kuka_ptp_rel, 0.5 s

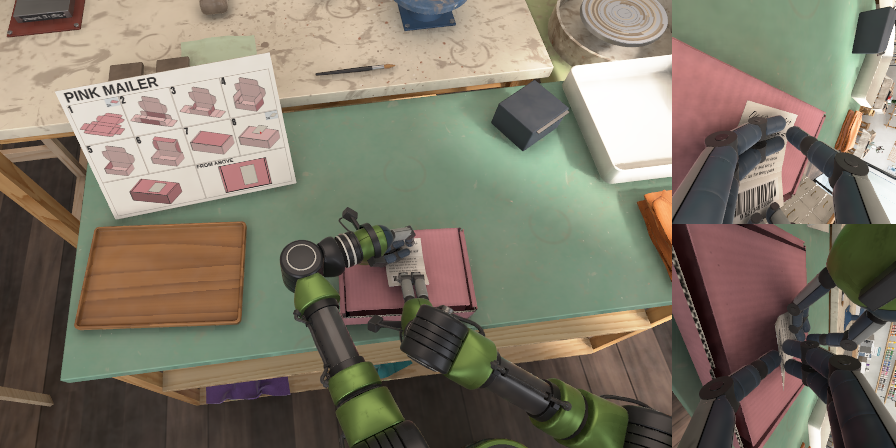R joints -40 18 92 -14 -103 59, 587 37 968, 75 -32 -58, 53 -22 82, 1, tips 0 -11 146, 12 7 146, -12 7 146. L joints -1 36 49 85 -89 85, 666 3 955, -1 -70 -71, -1 -71 70, 0, tips 0 11 145, 12 -7 145, -12 -6 145. Torso joints 673. Base. Camera 372 261 1828, 41 -16 -90, -42 -91 -3

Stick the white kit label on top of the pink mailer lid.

R: PTP_REL {A1 -1.49, A2 -0.82, A3 1.66, A4 -0.28, A5 -1.12, A6 1.18}
R: GRIP(17.8)
R: SET_thumb({thumb_x 0.0, thumb_y -8.6, thumb_z -0.2})
R: SET_index({index_x 0.0, index_y 5.3, index_z -0.1})
R: SET_middle({middle_x 0.0, middle_y 5.4, middle_z -0.1})
L: PTP_REL {A1 0.02, A2 -0.19, A3 0.41, A4 0.01, A5 -0.03, A6 0.18}
L: GRIP(13.9)
L: SET_index({index_x 0.0, index_y -2.3, index_z 1.3})
L: SET_middle({middle_x 0.0, middle_y -3.0, middle_z 0.4})
